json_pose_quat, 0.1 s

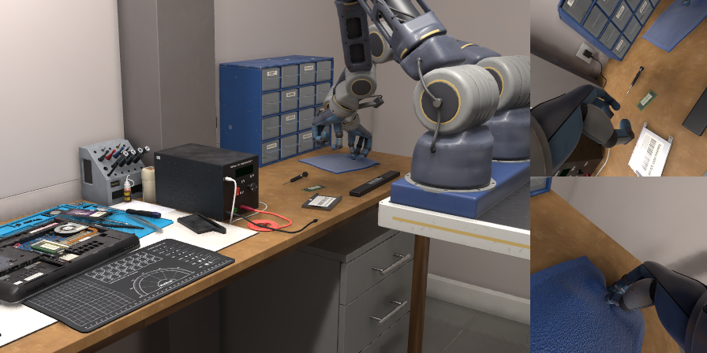R 750 -501 765, 7 -2 -100, -33 -95 0, 0, tips 13 30 105, 18 41 105, 4 42 105, -10 38 102. L 616 -112 874, 0 0 -100, -98 18 0, 12, tips 14 -22 90, 14 -57 92, 6 -36 62, -9 -34 55. Camera -233 1266 1238, 58 -77 -26, -80 -61 0
{"right": {"position": [0.750, -0.501, 0.765], "rotation": [0.005, 0.986, -0.165, 0.034], "gripper": 0.000, "thumb": [0.013, 0.030, 0.105], "index": [0.018, 0.041, 0.105], "middle": [0.004, 0.042, 0.105], "ring": [-0.010, 0.038, 0.102]}, "left": {"position": [0.616, -0.112, 0.874], "rotation": [0.001, -0.640, 0.768, -0.001], "gripper": 0.012, "thumb": [0.014, -0.022, 0.090], "index": [0.014, -0.057, 0.092], "middle": [0.006, -0.036, 0.062], "ring": [-0.009, -0.034, 0.055]}}

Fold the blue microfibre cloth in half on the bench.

{"right": {"position": [0.752, -0.495, 0.774], "rotation": [0.007, 0.986, -0.163, 0.036], "thumb": [0.019, 0.073, 0.075], "index": [0.014, 0.015, 0.089], "middle": [0.004, 0.029, 0.097]}, "left": {"thumb": [0.014, -0.021, 0.090], "index": [0.015, -0.057, 0.092]}}
